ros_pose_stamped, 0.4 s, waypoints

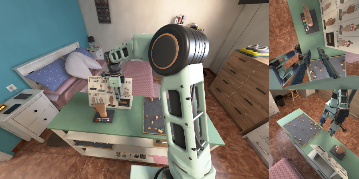R 458 291 1084, -1 0 -100, 100 7 -1, 30. Base. Camera 5 142 1543, 76 6 -65, 8 -100 0
pose: {position: {x: 0.4583, y: 0.2914, z: 1.0836}, orientation: {x: -0.683, y: -0.730, z: 0.001, w: 0.003}}
gripper: {position: 0.0302}
base: {forward: 0.0000, left: 0.0000, turn_left: 0.000}

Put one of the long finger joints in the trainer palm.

pose: {position: {x: 0.4608, y: 0.1521, z: 1.0039}, orientation: {x: -0.684, y: -0.730, z: -0.001, w: 0.001}}
base: {forward: 0.0000, left: 0.0001, turn_left: 0.000}
